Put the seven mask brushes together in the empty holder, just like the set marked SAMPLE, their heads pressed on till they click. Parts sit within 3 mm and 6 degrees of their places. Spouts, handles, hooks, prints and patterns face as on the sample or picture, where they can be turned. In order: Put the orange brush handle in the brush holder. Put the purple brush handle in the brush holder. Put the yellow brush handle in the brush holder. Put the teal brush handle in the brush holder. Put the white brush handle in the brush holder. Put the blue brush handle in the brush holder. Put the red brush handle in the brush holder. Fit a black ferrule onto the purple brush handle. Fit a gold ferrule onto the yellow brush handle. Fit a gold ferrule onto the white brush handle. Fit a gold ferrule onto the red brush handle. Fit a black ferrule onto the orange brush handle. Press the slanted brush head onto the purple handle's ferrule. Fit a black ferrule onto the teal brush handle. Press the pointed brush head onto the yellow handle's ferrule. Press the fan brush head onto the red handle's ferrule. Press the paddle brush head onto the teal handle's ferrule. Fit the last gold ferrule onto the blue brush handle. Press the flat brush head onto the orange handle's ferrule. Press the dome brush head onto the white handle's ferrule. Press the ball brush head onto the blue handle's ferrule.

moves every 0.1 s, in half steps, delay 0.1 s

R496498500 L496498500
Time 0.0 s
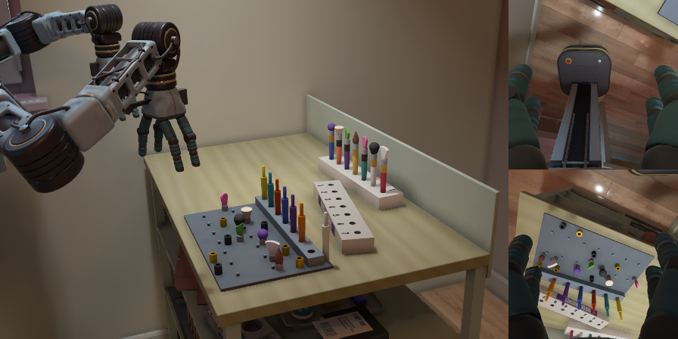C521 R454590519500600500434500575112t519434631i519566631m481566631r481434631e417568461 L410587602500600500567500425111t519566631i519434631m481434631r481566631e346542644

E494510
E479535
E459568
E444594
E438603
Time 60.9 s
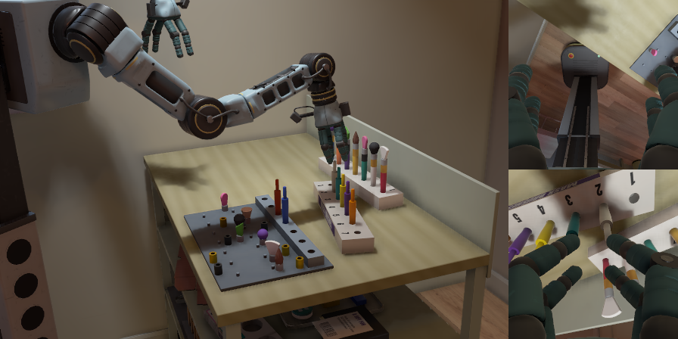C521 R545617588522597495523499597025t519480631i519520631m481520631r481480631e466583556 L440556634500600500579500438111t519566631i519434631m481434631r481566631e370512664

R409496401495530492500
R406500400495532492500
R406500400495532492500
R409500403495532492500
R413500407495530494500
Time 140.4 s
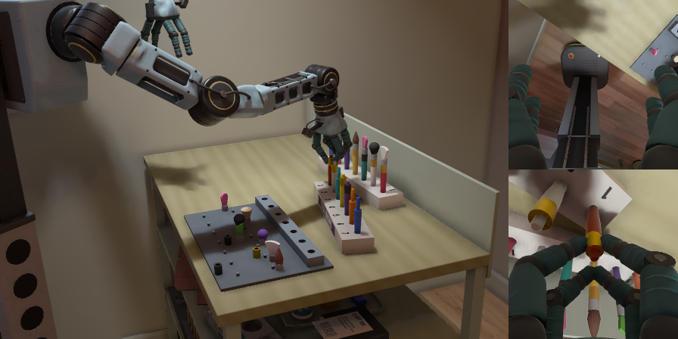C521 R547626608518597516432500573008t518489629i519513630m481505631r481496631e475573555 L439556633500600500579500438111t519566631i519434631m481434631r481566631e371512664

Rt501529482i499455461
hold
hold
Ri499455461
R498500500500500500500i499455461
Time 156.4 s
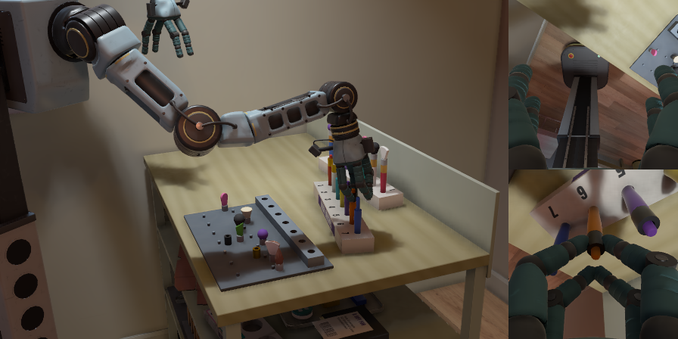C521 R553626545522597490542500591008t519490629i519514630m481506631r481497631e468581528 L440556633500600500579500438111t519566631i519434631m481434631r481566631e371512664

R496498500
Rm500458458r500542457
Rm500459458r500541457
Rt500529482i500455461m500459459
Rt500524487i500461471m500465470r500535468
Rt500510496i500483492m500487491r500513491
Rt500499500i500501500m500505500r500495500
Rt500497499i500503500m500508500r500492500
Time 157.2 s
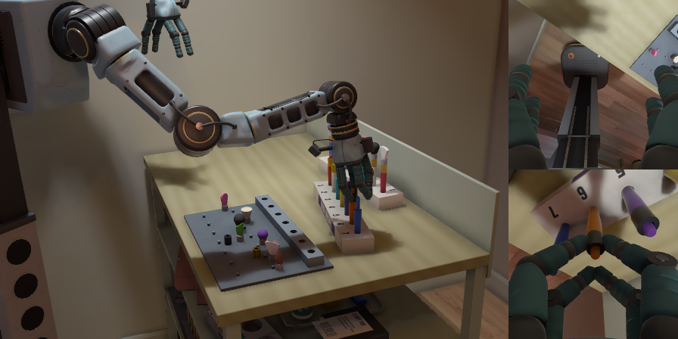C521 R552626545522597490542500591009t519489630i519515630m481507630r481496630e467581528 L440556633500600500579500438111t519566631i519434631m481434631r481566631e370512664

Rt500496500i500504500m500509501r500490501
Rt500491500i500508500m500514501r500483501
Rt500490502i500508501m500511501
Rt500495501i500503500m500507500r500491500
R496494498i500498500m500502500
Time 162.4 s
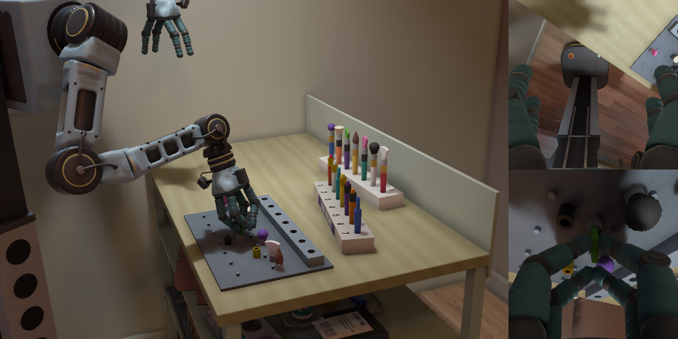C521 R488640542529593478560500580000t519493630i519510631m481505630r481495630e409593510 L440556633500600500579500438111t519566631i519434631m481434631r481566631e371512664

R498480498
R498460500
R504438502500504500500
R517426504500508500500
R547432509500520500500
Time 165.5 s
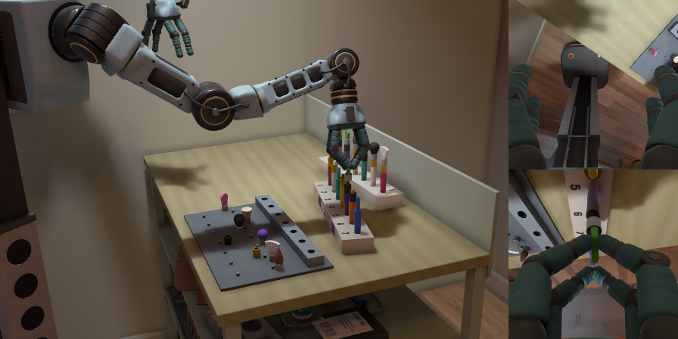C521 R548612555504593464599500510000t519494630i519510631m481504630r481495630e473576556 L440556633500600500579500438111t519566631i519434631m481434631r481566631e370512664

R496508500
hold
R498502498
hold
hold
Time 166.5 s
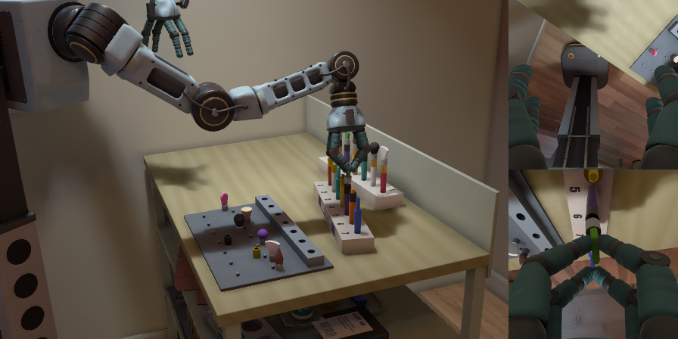C521 R548614555504593465599499510000t518494630i519510631m481504630r481495630e472576556 L440556633500600500579500438111t519566631i519434631m481434631r481566631e370512664

R496522498
R498526496
R498532496
R500534496t500530478i500455460
R500538496
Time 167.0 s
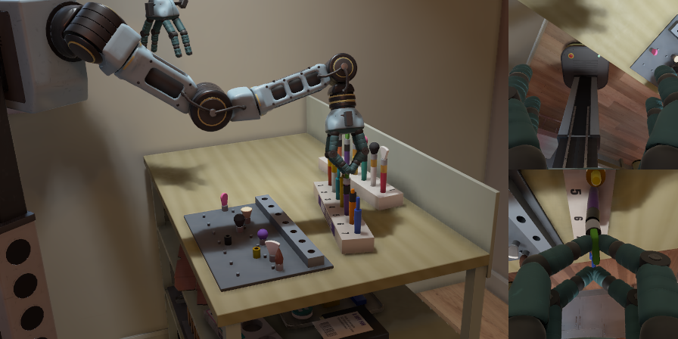C521 R548615555505594465599499510000t518494629i519510630m481504630r481495630e472576556 L439556634500600500579500438111t519566631i519434631m481434631r481566631e371512664

R500538496
R502538496
R504534496
R504518496
R500502496
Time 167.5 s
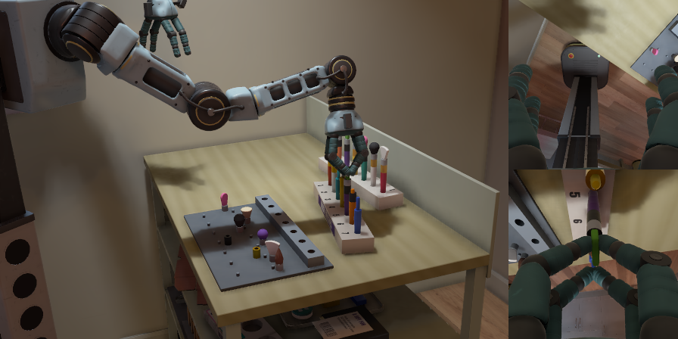C521 R548616556506594466599498510000t518494629i519510630m481504630r481495630e472576556 L438556634500600500579500438111t519566631i519434631m481434631r481566631e371512664

R500498496
hold
hold
hold
hold
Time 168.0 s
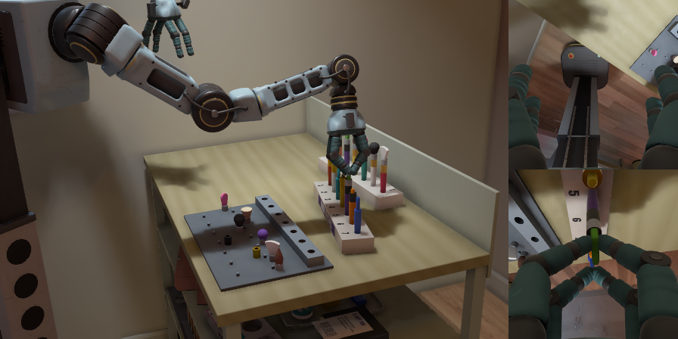C521 R548615555504594465599499510000t518494629i519510630m481504630r481495630e472576556 L440556633500600500579500438111t519566631i519434631m481434631r481566631e371512664

hold
R498498500500500500500
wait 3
Rt500526482i500460468m500464469r500536469
Rt500512494i500480490m500482490r500518490
Rt500499500i500501500m500501500r500499500
Rt500497500i500503500m500504500r500496500
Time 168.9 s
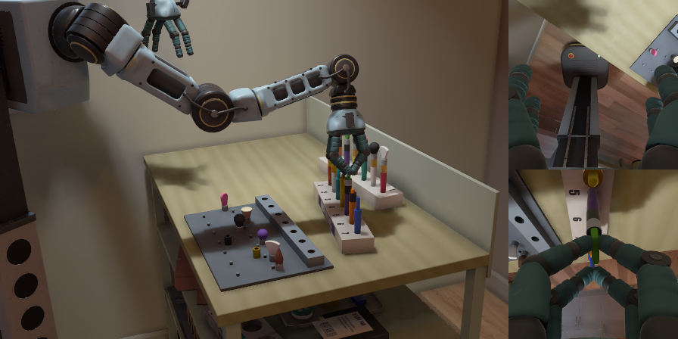C521 R548615555504593465599499510000t518494629i519510630m481505630r481495630e472576556 L440556633500600500579500438111t519566631i519434631m481434631r481566631e370512664

Rt500496500i500505500m500506500r500494500
Rt500489500i500510500m500513500r500487500
Rt500488501i500511500m500512501r500488501
R496498498t500492501i500505500m500510501
hold
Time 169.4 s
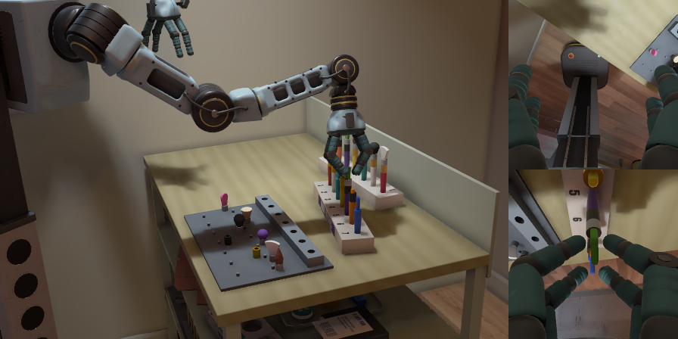C521 R548615555504593465599499510020t518483630i519519631m481516630r481484630e472576556 L440556633500600500579500438111t519566631i519434631m481434631r481566631e370512664

hold
R496496500
R496482500498500500500
R494462501496500500500
R477446494492488499500
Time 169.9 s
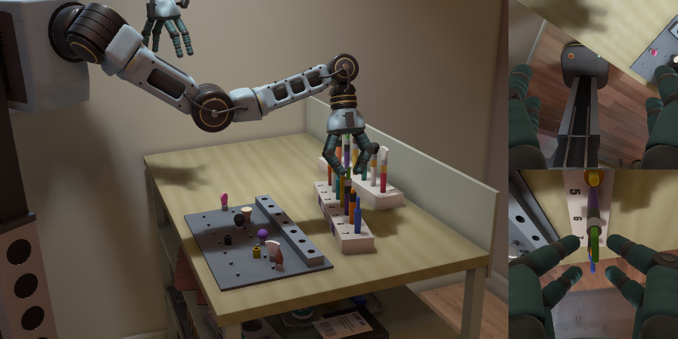C521 R548614555504593464599500510024t518480631i519520631m481521631r481480631e472576556 L440556633500600500579500438111t519566631i519434631m481434631r481566631e370512664

R453442489490470499500
R422466483488450497500e432578467
R397498477486436498500e400598449
R382528473485428496500
R376544471487424495500
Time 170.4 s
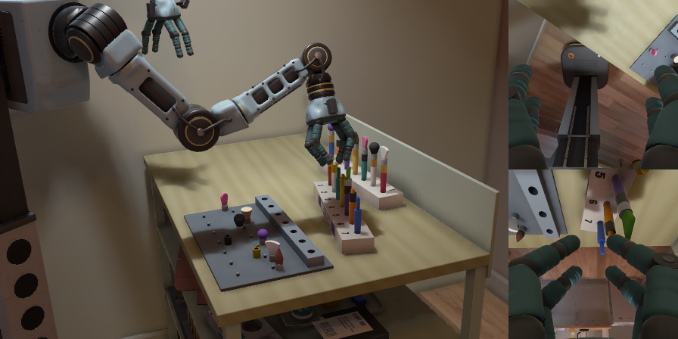C521 R537608553517590461593499537024t518480631i519520631m481521631r481480631e464586552 L440556633500600500579500438111t519566631i519434631m481434631r481566631e370512664

R374552470494422499500
R374554470498422502500
R374554470503422506500
R374554470503422510500
R374552470505422510500
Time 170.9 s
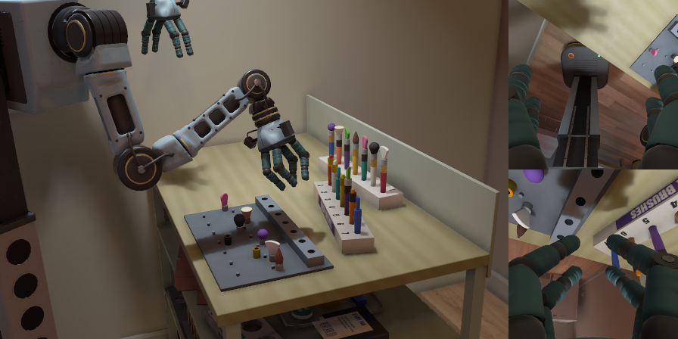C521 R514618548536589473561499579024t518480631i519520631m481521631r481480631e435600533 L440556633500600500579500438111t519566631i519434631m481434631r481566631e371512664

R374552470503422512500
R374552472503424512500
R378550473503426512500
R395544477503436510500
R415534481501448508500
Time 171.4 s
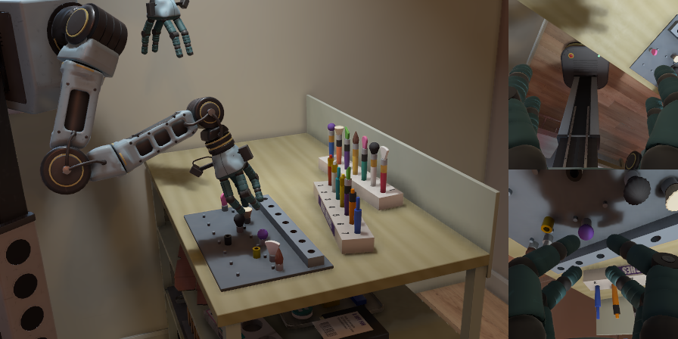C521 R490629543538592495513500599024t518480631i519520631m481521631r481480631e405594512 L440556633500600500579500438111t519566631i519434631m481434631r481566631e371512664

R444522488501466506500
R469512493
hold
hold
hold
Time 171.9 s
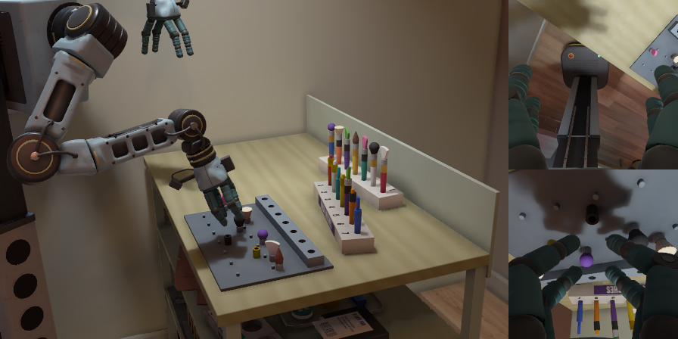C521 R481633541536593502494500600024t518480631i519520631m481521631r481480631e394585504 L440556633500600500579500438111t519566631i519434631m481434631r481566631e371512664

hold
R502512500
R506528499
R506546499
R504556500
R500556500
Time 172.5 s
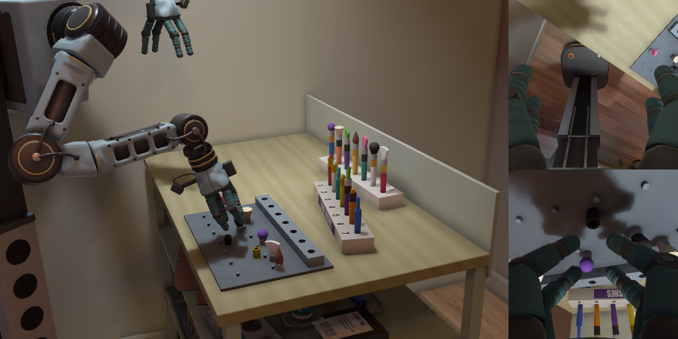C521 R482636541536593502494500600024t518480631i519520631m481521631r481480631e395585504 L440556633500600500579500438111t519566631i519434631m481434631r481566631e371512664

R498548500
R496532498
hold
hold
hold
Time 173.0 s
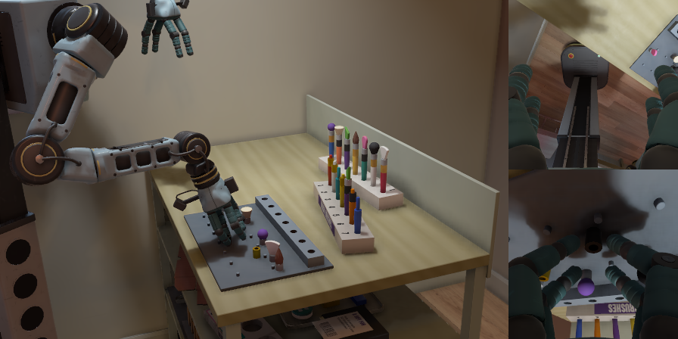C521 R482645541536593502494500600024t518480631i519520631m481521631r481480631e395586505 L440556633500600500579500438111t519566631i519434631m481434631r481566631e371512664

hold
Rt500504500i500496500m500495500r500505500
hold
Rm500495500
Rt500504500i500496500m500495500r500505500
Ri500496500m500495500r500505500
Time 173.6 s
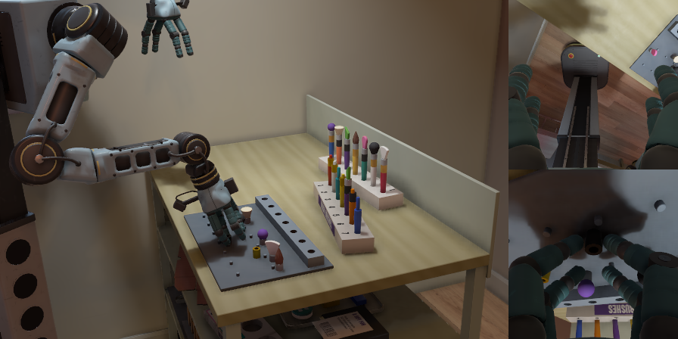C521 R482645541536593502494500600017t518484631i519517631m481517631r481484631e395586505 L440556633500600500579500438111t519566631i519434631m481434631r481566631e371512664

Rt500504500m500495500
Rt500499500i500501500m500495500r500505500
Rm500495500r500505500
Rm500495500r500505500
Rm500495500r500505500
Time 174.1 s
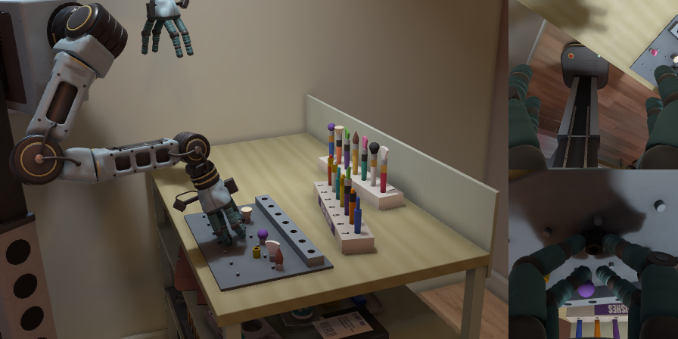C521 R482645541536593502494500600015t518485631i519516631m481510631r481490631e395586505 L440556633500600500579500438111t519566631i519434631m481434631r481566631e371512664

Rt500501500i500498500m500498499r500501499
Rt500504499i500493498m500494497r500506497
Rt500504501i500496501m500497500r500503500
Rt501500500i500499500m500499500r500501500
Rt500503499i500495498m500494498r500505498
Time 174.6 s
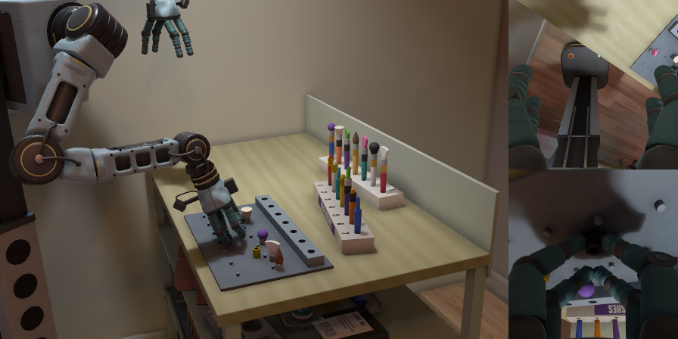C521 R482645541536593502494500600013t518486631i519515631m481507631r481493631e395586505 L440556633500600500579500438111t519566631i519434631m481434631r481566631e371512664

Rt500506496i500490495m500489494r500510494
R498496500i500489495m500488494r500511494
R498478500t500507498i500489496r500511495e498500502
R500458500m500489495
R507436505
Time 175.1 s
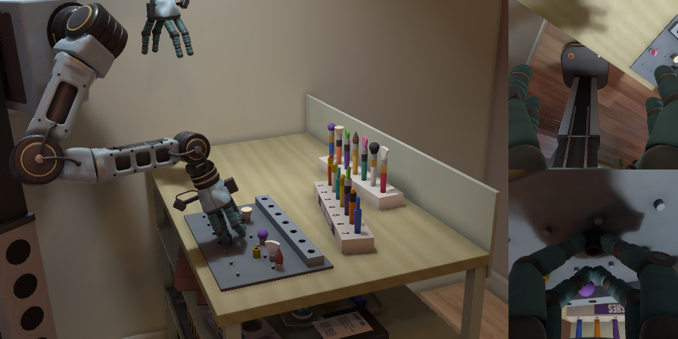C521 R482645541536593502494500600011t518487630i519513630m481505631r481494630e394586505 L440556633500600500579500438111t519566631i519434631m481434631r481566631e371512664

R520428514
R550434531
R578446548500498500500
R599456559e629554538
R608460565e636548549
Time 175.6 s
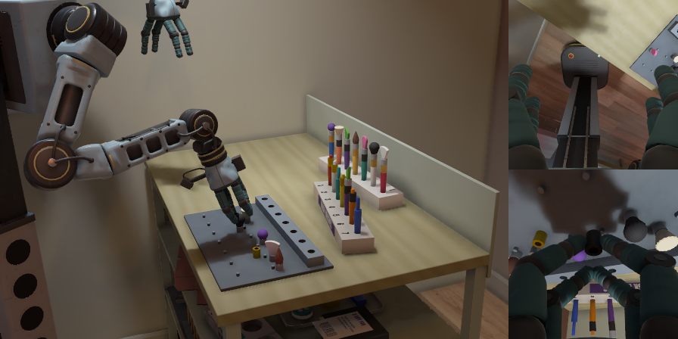C521 R489633545536593502494500600011t518487631i519514631m481506631r481494631e403590506 L440556633500600500579500438111t519566631i519434631m481434631r481566631e371512664

R610462568500498498500e637536555
R608460569e635522559
R608460569500498498500
R610460568
R610462568500498498500
